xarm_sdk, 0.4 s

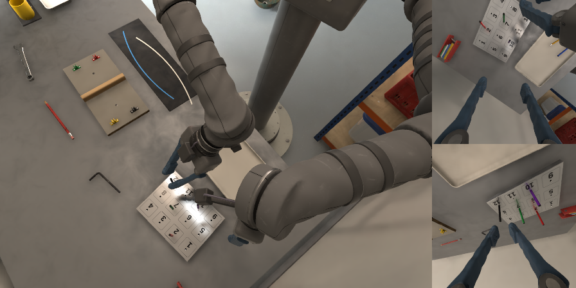R 687 29 111, 51 -25 -82, 44 90 0, 24. L 670 228 171, 0 0 -100, -97 -26 0, 82. Camera 768 188 760, -32 -18 -93, -60 80 5
right.set_servo_cartesian([687.2, 28.5, 110.8, 180.0, 35.0, 153.8])
right.set_gripper_position(165)
left.set_servo_cartesian([669.7, 227.6, 170.5, 179.9, 0.2, -75.2])
left.set_gripper_position(563)

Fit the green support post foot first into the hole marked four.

right.set_servo_cartesian([733.2, 60.8, 116.1, 180.1, 32.2, 183.8])
left.set_servo_cartesian([669.8, 227.6, 170.4, 179.9, 0.3, -75.2])
